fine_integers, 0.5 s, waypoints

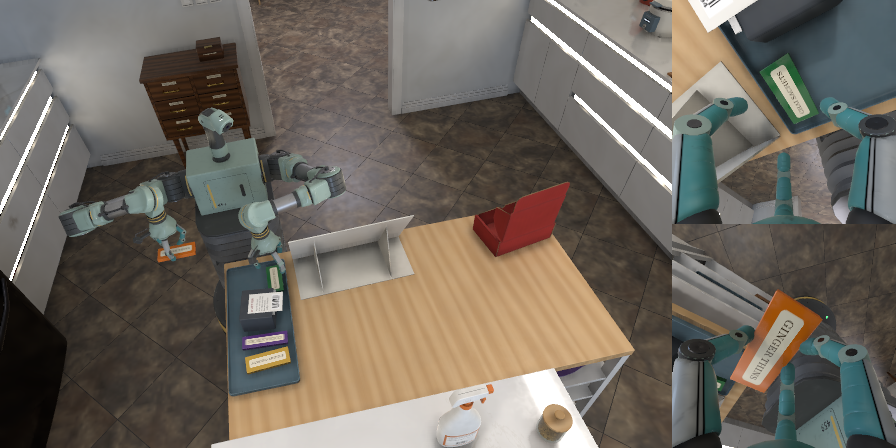R 329 -217 166, 0 1 -100, -100 0 0, 48, tips 0 -45 147, 19 17 143, -19 17 144. L 438 117 106, 1 8 -100, -3 -100 -8, 92, tips 0 54 147, 47 -27 147, -47 -27 147. Base. Camera 1530 206 1370, -69 9 -72, 21 97 -8
32945,-21664,16592,-22187,22155,65,4785,0,-4463,14691,1896,1726,14329,-1924,1674,14351,43781,11670,10597,-30565,507,-75,9178,0,5384,14695,4677,-2686,14671,-4664,-2702,14685,0,0,0

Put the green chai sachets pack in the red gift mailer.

32961,-21664,16598,-22184,22155,65,3289,0,-1734,13980,1794,-77,13926,-1914,69,14041,43674,11368,2855,-30653,503,40,9234,0,5406,14695,4679,-2750,14667,-4690,-2729,14685,-4,-8,0
